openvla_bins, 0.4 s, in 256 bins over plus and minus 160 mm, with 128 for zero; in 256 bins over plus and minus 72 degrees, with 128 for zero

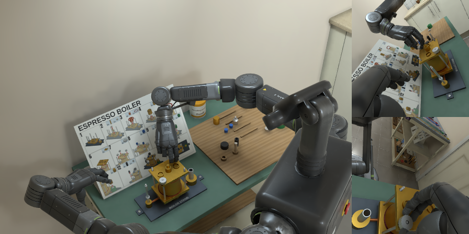R -11 140 1543, 6 77 64, 11 63 -77, 19, tips 15 29 125, 24 64 126, 6 62 126, -10 40 66, -22 39 60. L -257 246 1363, 24 57 79, -60 73 -34, 96, tips 15 12 123, 21 -106 124, 4 -106 125, -13 -107 122, -28 -104 102. Base. Camera 1281, -6 -75 -66

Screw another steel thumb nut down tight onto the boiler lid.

128 128 128 130 153 150 2 129 140 124 127 119 127 128 125 126 128 128 126 129 129 126 128 128 128 128 128 128 255 128 128 128 128 128 128 128 128 128 128 128 128 128 128 128 128 128 128
